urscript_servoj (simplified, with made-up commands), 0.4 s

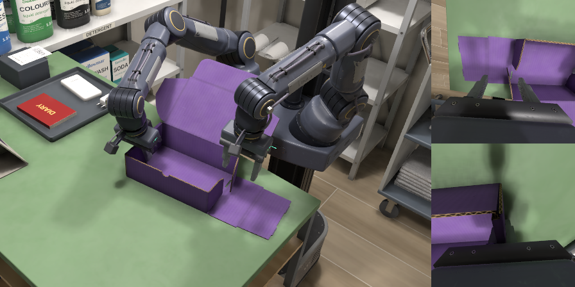R joints -3 62 23 49 -35 99 16, 565 -119 21, -33 -5 -94, 17 -98 -1, 9. L joints -19 34 -13 76 -7 77 21, 516 156 110, -7 -9 -99, 18 -98 7, 66. Torso joints 461. Base. Camera 1268 599 881, -64 -44 -63, -62 78 8
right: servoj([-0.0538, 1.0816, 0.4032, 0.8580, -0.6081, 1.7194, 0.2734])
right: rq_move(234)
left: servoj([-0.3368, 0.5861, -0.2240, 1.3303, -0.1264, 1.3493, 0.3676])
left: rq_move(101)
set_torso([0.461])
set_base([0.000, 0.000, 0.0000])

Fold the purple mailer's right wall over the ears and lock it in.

right: servoj([-0.0526, 1.0941, 0.4010, 0.8478, -0.6043, 1.7351, 0.2695])
right: rq_move(255)
left: servoj([-0.1985, 0.4883, -0.2604, 1.5009, -0.1597, 1.1441, 0.2062])
set_base([0.000, 0.000, -0.0002])
